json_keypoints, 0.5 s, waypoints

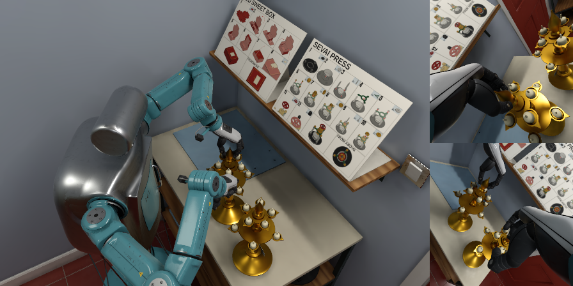R 408 -108 409, 0 0 -100, 62 78 0, 30, tips 15 15 107, 16 78 107, 6 43 74. L 422 133 369, 0 0 -100, -100 -2 0, 22, tips 15 -27 124, 24 -64 125, 6 -63 125. Base. Camera 415 -789 1347, -4 71 -71, 100 5 -1
{"right": {"points": [408.2, -107.9, 529.3, 392.6, -127.9, 409.3, 424.0, -88.4, 409.2], "thumb": [15.5, 15.4, 107.1], "index": [15.9, 78.2, 107.2], "middle": [6.2, 43.4, 74.1]}, "left": {"points": [422.3, 133.5, 488.6, 401.1, 132.9, 368.7, 443.0, 133.5, 368.6], "thumb": [15.2, -26.7, 124.2], "index": [23.5, -64.3, 125.4], "middle": [5.8, -63.0, 125.2]}, "base": [0.0, 0.0, 0.000]}

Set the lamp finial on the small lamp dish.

{"right": {"points": [407.9, -108.2, 529.8, 392.4, -128.1, 409.8, 423.8, -88.7, 409.8], "thumb": [15.6, 15.4, 107.1], "index": [16.0, 78.5, 107.2], "middle": [6.2, 43.6, 74.2]}, "left": {"points": [423.5, 134.1, 483.1, 409.5, 133.0, 363.2, 436.9, 133.2, 363.1], "thumb": [16.6, -49.6, 117.2], "index": [21.7, -52.2, 121.4], "middle": [5.6, -53.1, 121.0]}}
